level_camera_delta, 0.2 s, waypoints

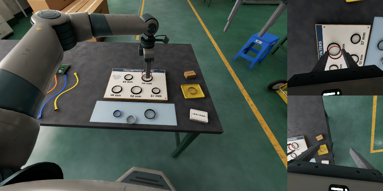R 440 243 557, 0 100 0, 94 0 -34, 128. L 19 476 553, 0 100 -1, 11 -1 -99, 59. Camera 1338, 0 78 62, 100 0 0

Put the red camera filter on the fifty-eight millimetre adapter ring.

R500500500 L504508505501498500496
